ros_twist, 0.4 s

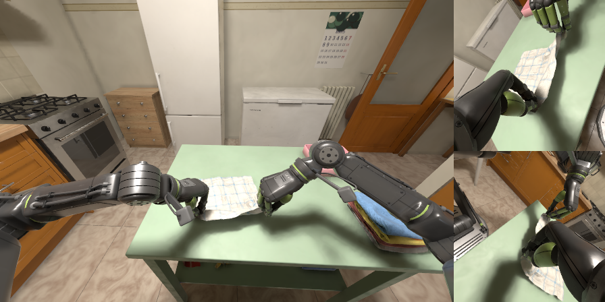R 374 -118 901, -1 8 -100, -23 97 8, 0, tips 14 45 123, 22 49 125, 4 50 127, -13 47 122, -28 49 109. L 374 93 898, 0 0 -100, -80 60 0, 0, tips 15 -39 125, 22 -51 126, 7 -50 126, -13 -47 122, -28 -49 109. Base. Camera 110 2 1309, 81 2 -58, 2 -100 0

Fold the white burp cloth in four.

right_twist: {linear: {x: 0.047, y: 0.013, z: 0.019}, angular: {x: -0.02, y: 0.00, z: 0.04}}
right_gripper: {position: 0.000}
right_thumb: {thumb_x: 0.000, thumb_y: 0.000, thumb_z: 0.000}
right_index: {index_x: 0.000, index_y: 0.000, index_z: 0.000}
right_middle: {middle_x: 0.000, middle_y: 0.000, middle_z: 0.000}
right_ring: {ring_x: 0.000, ring_y: 0.000, ring_z: 0.000}
right_little: {little_x: 0.000, little_y: 0.000, little_z: 0.000}
left_twist: {linear: {x: 0.032, y: 0.012, z: 0.015}, angular: {x: 0.00, y: 0.16, z: 0.03}}
left_gripper: {position: 0.000}
left_thumb: {thumb_x: 0.000, thumb_y: 0.000, thumb_z: 0.000}
left_index: {index_x: 0.000, index_y: 0.000, index_z: 0.000}
left_middle: {middle_x: 0.000, middle_y: 0.000, middle_z: 0.000}
left_ring: {ring_x: 0.000, ring_y: 0.000, ring_z: 0.000}
left_little: {little_x: 0.000, little_y: 0.000, little_z: 0.000}
cmd_vel: {linear: {x: 0.000, y: 0.000}, angular: {z: 0.000}}
